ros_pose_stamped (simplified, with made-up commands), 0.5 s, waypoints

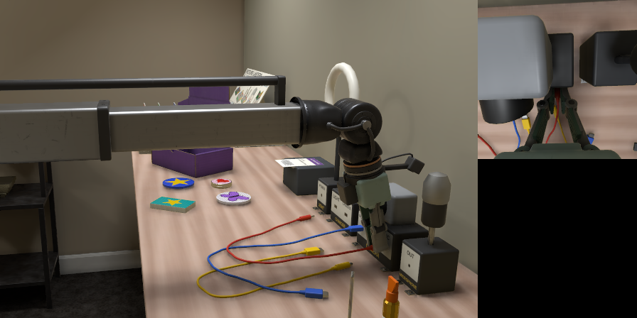R 1087 -5 52, 26 0 -97, 0 -100 0, 10. Base. Camera 656 -770 408, 22 95 -24, 98 -22 1
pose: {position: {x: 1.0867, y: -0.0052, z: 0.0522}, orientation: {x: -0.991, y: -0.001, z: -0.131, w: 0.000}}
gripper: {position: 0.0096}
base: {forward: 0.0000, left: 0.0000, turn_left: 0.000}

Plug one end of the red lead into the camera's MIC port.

pose: {position: {x: 1.0837, y: -0.0045, z: 0.0522}, orientation: {x: -0.992, y: -0.001, z: -0.127, w: 0.001}}
gripper: {position: 0.0278}
base: {forward: -0.0003, left: 0.0000, turn_left: 0.000}
